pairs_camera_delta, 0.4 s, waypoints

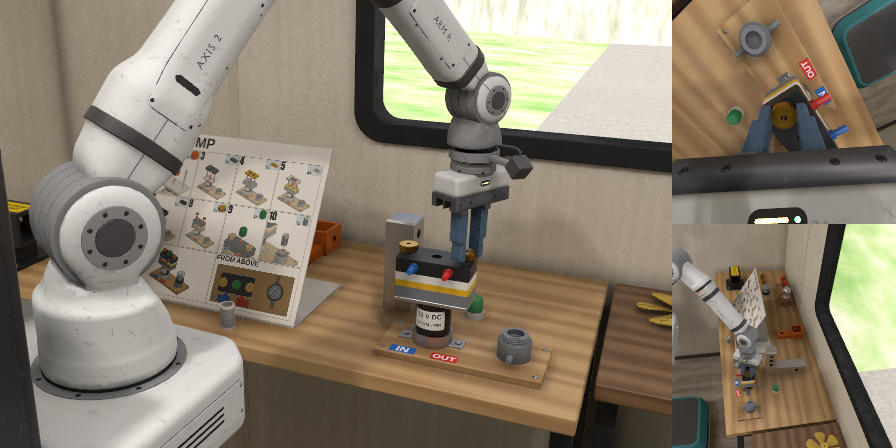R 190 38 1110, -1 95 32, -79 19 -59, 26. Base. Camera 566, 1 -94 -33

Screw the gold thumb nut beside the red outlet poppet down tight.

position x=+0 y=+0 z=+0 rotation rx=-0.4 ry=+52.7 rz=+17.5 grip=-11 | base forward=+0 left=+0 turn_left=+0.0
